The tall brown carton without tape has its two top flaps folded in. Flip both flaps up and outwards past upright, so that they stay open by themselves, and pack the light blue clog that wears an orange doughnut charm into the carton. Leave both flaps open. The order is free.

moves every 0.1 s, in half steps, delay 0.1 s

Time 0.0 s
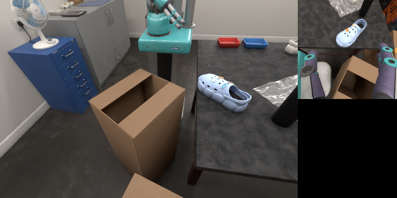C543 R530541400569565469476481405106t500437622i510562623m490562623e508462465

hold
R500504500
R500512500e500512500
R500524500e501526502
R500536500e501540502
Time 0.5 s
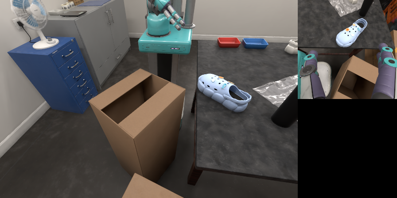C543 R530544400569565469476481405106t500437622i510562623m490562623e508465465

R500548500e500544497
R500558500e497546490
R500552500e498544494
R500544500e499544498
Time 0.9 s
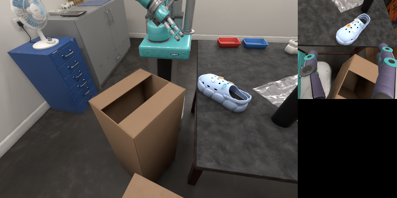C543 R530553400570565469476481405106t500437622i510562623m490562623e507471464

R500542500e501542502
R500540500e501542502
R500542500e501542502
R500542500e500542500
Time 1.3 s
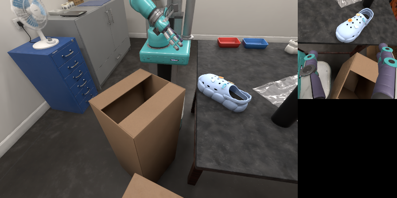C543 R530563400569565469476481405106t500437622i510562623m490562623e507483464

R500540500e501542502
R500540500e501542502
R500542500e500542500
R500542500e500542500
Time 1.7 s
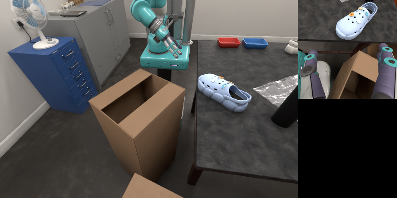C543 R530571400570565469476481405106t500437622i510562623m490562623e507489464

R500542500e500542500
R498540501e501542502
R500540500e501542502
R500534500e502542506
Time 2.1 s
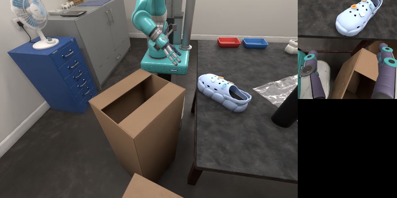C543 R530579400570565469476481405106t500437622i510562623m490562623e507498464

R500524500e502534509
Re502518506
hold
hold
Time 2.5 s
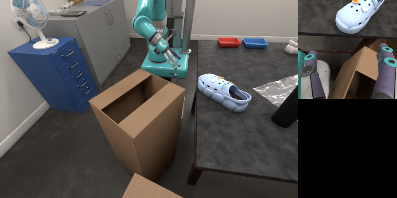C543 R530583400569565469476481405106t500437622i510562623m490562623e508505465

hold
hold
R492500497503508503500t500508500i500492500m500492500
R485500495504518507500t500512500i500488500m500488500
R478500493505528509500t500511500i500489500m500489500
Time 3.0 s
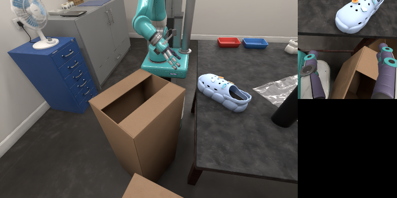C543 R529583400568566468474481405106t500438623i510561624m490561624e508504466

R474500491505534512500t500507500i500497500m500497500
R472500489506536513500t500506501i500496501m500496501
R472500489507538515500t500497499i500498499m500498499
R472502489509538513500t500500499i500497499m500497499
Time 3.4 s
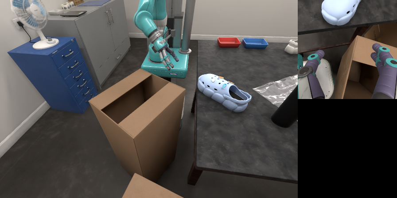C543 R524584398555572457455482412087t500450623i510551624m490551624e510504472

R471500488508538512500t500501499
R471500488506536513500t500513501i500492501m500492501
R472502489507536515500t500502500i500499500m500499500
R472502489509536513500i500501500m500501500
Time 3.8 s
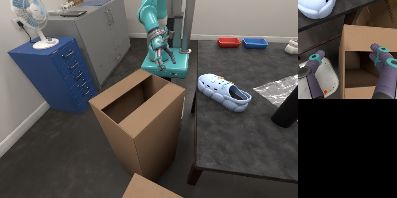C543 R517584395535579449435481426080t500452623i510547623m490547623e512504478

R474500488508536512500
R475500490506534510500
R478500490505532512500i500501500m500501500
R478500490506532510500
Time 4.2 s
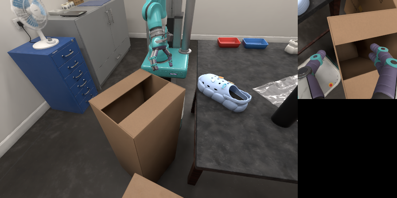C543 R512584393515584447421478443081t500452622i510547623m490547623e512504479

R478500490506532510500
R475502490506532510500
R474502488505534512500
R473502486506536513500
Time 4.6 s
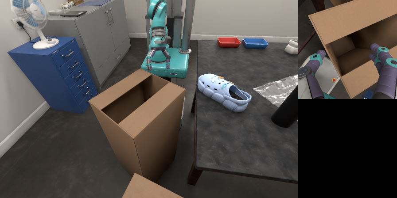C543 R507584391497586450412474460082t500452622i510548623m490548623e511504477

R471500488506538513500
R470500486506538513500
R470500486506538513500
R471502485509538513500
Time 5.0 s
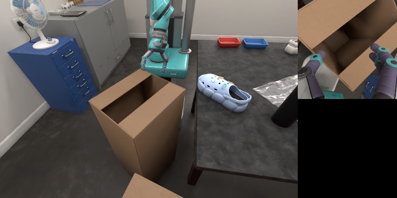C543 R500584388475587458407466485082t500452622i510548623m490548623e511504469

R470502486509538513500
R471502485507536515500
R473500486506536513500
R473500486506536513500
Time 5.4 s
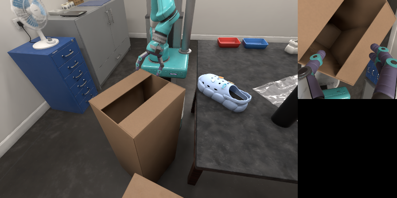C543 R493585385457586472410457508082t500452622i510548623m490548623e513506458

R470502486506538513500
R471502485507538515500
R471502485509536513500
R471502485508536512500
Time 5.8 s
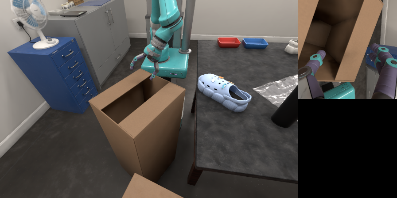C543 R488585383445583488418450526082t500452622i510548623m490548623e513508449

R470502486506536513500
R470502486507536515500
R473502486506534513500
R477502488506528510500
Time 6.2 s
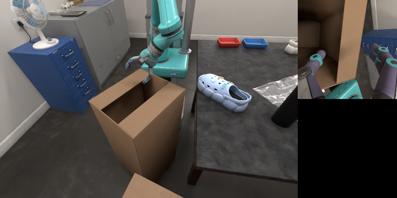C543 R482585381437578507432441543082t500452622i510548623m490548623e513514436

R482502492504520507500
R490502495501510504500
R496500498501504502500
hold
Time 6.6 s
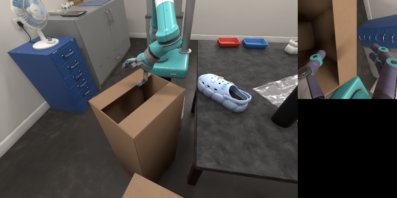C543 R478585379435574519443436551082t500452622i510548623m490548623e512519429

hold
R492524509
R482550518
R474568525
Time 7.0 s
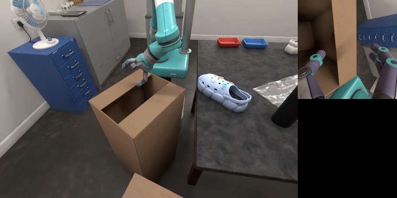C543 R477587380435574520443436551082t500452622i510548623m490548623e512519429

R469572529
R466566531
R463552534500502500500
R465528533
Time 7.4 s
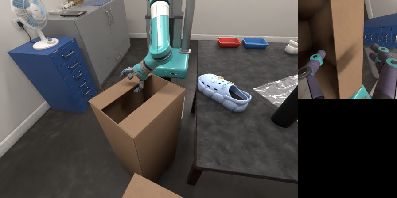C543 R471601385435573520443436551082t500452622i510548623m490548623e509521427

R468504530
R476474521497500500500
R485450513496498498500
R485438513495498497500
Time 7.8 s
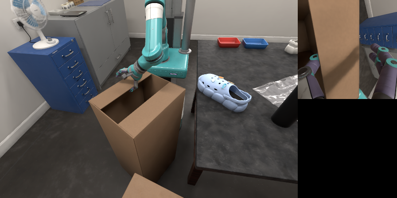C543 R465603391436574520443436552082t500451622i510548623m490548623e506519430

R482438518491498492500
R469440529487498488500
R456442540481498484500
R447456548476498481500
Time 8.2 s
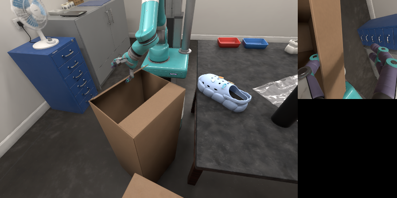C543 R459589396441579513438445556082t500451622i510548623m490548623e504509447

R443474554473498478500
R445488550477498480500
R450494546481500484500
R459490538484500487500
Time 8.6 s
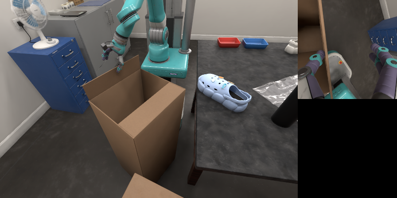C543 R449584405452587499431463562082t500451622i510548623m490548623e503506459

R468480530485500489500
R489472509488500489500
R514472485490500488500
R544482460490500488500
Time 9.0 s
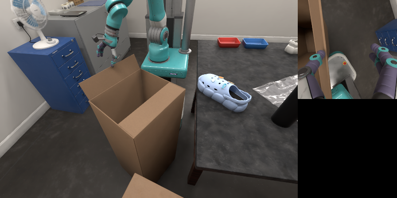C543 R443580411459591489428476566082t500451622i510548623m490548623e504505465

R566492441488500489500
R578500431488500489500
R583508424491500489500
R584512423491498489500
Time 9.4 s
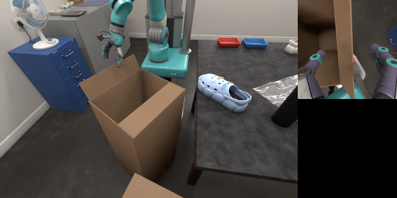C543 R455578400467592482427487567082t500451622i510548623m490548623e505505464

R586512422491498489500
R585510424490500488500
R583512424490500488500
R575514431487500485500
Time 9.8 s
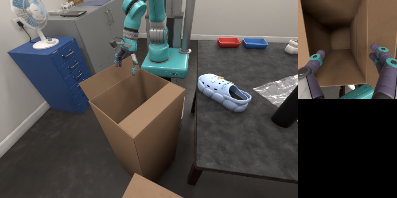C543 R473580384473593476426496567082t500451622i510548623m490548623e506506457

R566518441483500480500
R546522458479498473500
R528524474477498470500
R515524484477498467500
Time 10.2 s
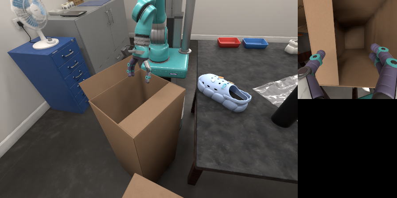C543 R486584372486593466426513566082t500451622i510548623m490548623e506508451

R514524488477498467500
R511524491476498468500
R509524489477500470500
R511524488477500470500
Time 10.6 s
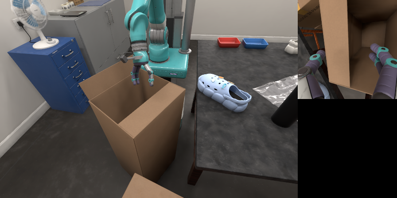C543 R490589368509586449433543560082t500451622i510548623m490548623e503508451

R515530484478498471500
R522544479483498477500
R528558471489498483500
R535558467
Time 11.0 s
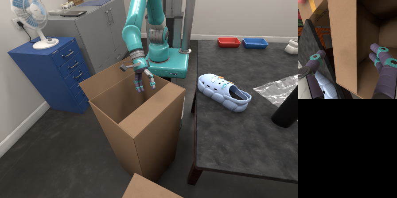C543 R493595365523577440441560554082t500451622i510548623m490548623e500510446

R538546465496500495500
R537522466
R532500470
R523472481
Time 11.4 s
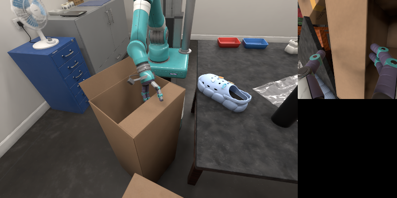C543 R501605358527574438443564552082t500451622i510548623m490548623e499515437

R514454488500500503500
R509450492501500504500
R509458492504502505500m500499500
R515460487505502506500
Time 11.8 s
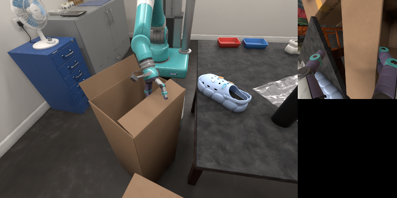C543 R505596355525575438442563552083t500451622i510548623m490549623e503513440

R521454482505500509500m500499500
R528454474506500510500
R535458467508502512500
R544466460510502515500
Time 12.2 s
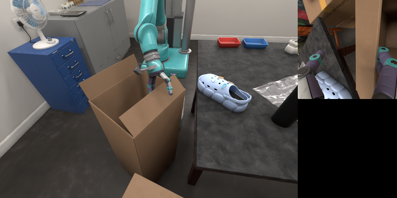C543 R508588352521578441439558554082t500451622i510548623m490548623e506512441

R549476456511502517500
R550488454511504517500
R547492457511504517500
R541484462511502517500
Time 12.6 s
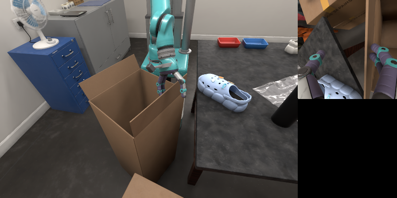C543 R519583342509585448434544560082t500451622i510548623m490548623e513516433

R535472470511500517500
R531462484509496516500
R533460496506488516500
R537472516502478514500
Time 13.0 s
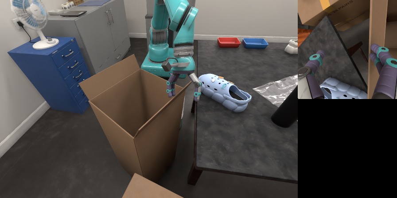C543 R526578337501589454429533563082t500451622i510548623m490548623e517520428

R542490530498468513500
R544498539496464511500
R545498540497462508500
R547498539497462508500
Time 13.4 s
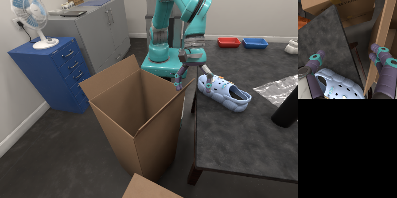C543 R534575342501589454416526547082t500451622i510548623m490548623e520517432

R548498541496462511500
R546500542496462511500
R545500540498462510500
R545500540498462510500
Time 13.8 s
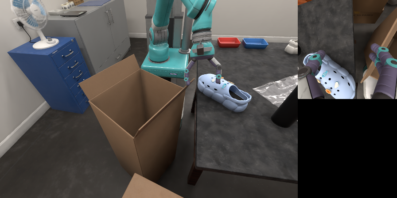C543 R544574350507588452404520522082t500451622i510548623m490548623e521513440

R542498537497464508500
R528498523497476505500
R511500509
hold
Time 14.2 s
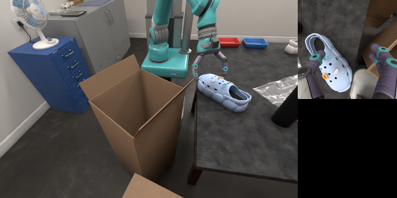C543 R552574358513587452401514498082t500451622i510548623m490548623e522511445

hold
R517498514500486503500
R537498531498470510500
R546498542496462511500
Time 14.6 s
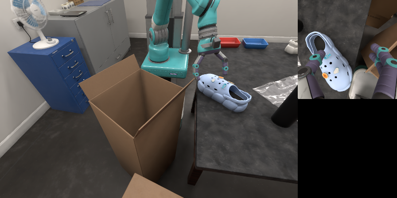C543 R554574359514587453401513494082t500451622i510548623m490548623e522511445

R545500540496462511500
R544500539498462510500
R544498536497464508500
R534500531498472507500
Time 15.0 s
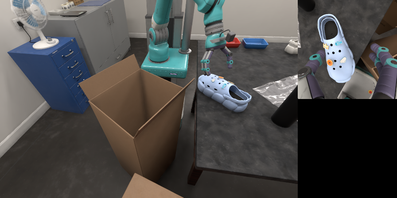C543 R563574367520587455406504467082t500451622i510548623m490548623e523509450

R525498523500480506500
R513498512500488503500
R505500503
hold
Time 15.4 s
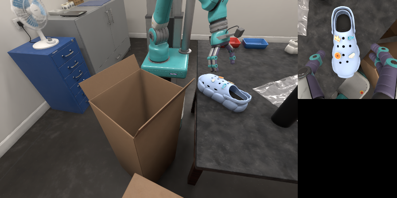C543 R569574372523588457412500453082t500451622i510548623m490548623e524509452

hold
R504526499t500495500i500504500m500504500
R509556495t500487500i500512500m500513500
R512576492t500489500m500511500
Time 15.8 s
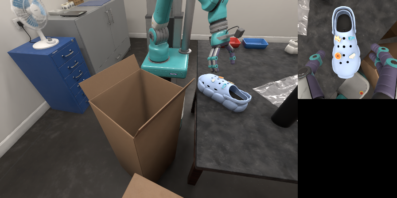C543 R569575372523587457412500453083t500451622i510549623m490548623e524509451

R513580491500502500500i500509500m500510500
R511574488t500496500m500504500
R511566482
R508554482
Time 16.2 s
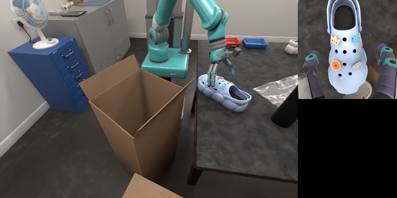C543 R572591370523588457412500453106t500439622i510561623m490562623e529512445

R510542484
R505524490
R502510496
hold
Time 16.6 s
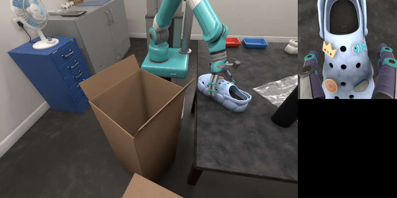C543 R574600367523588457411500453106t500437622i510561623m490562623e532516439

hold
R502502499t500508500i500492500m500492500
R502504499t500512500i500489500m500488500
R502504496i500489500m500489500
R500504497t500509499i500490499m500490499
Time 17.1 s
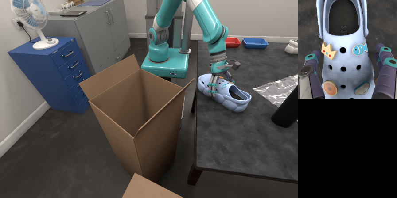C543 R574601366523588457411500453096t500444623i510555624m490555624e532516439

R500504497t500507499i500490499m500489499
R502504499t500501500i500490499m500489499
R502504499t500498501i500499500m500498500
Rt500508502i500496501m500493501
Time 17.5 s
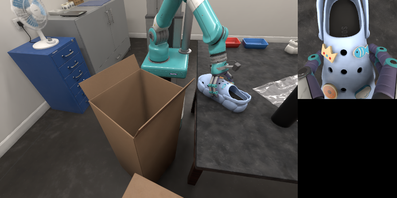C543 R574602366523587457412500453079t500450622i510543623m490546623e533517438

R500504500t500519502i500490501m500487501
Rt500522501i500487500m500485501
Rt500522500i500483499m500479500
Rt500525498m500478499
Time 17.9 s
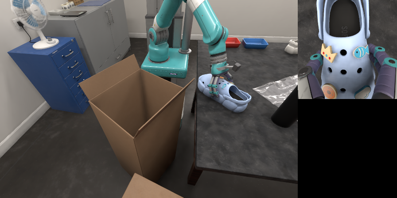C543 R574602366523587457412501453078t500451623i510541624m490545623e533517438

R500500500
R500478500
R500450500
R500422500
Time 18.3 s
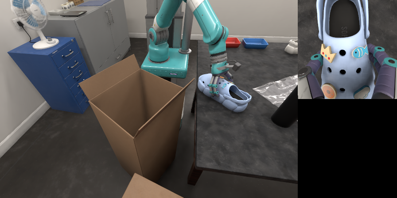C543 R574600366523588458411501454075t500452622i510540624m490545623e532517438

R500406500
R500398500
R499400498
R499418498
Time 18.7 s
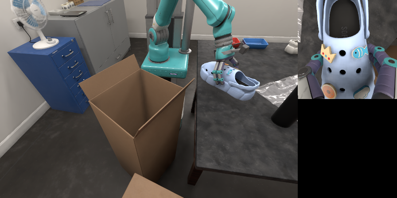C543 R574582366523587457412500453075t500452622i510540624m490545623e529513444

R500440500
R500466500
hold
hold
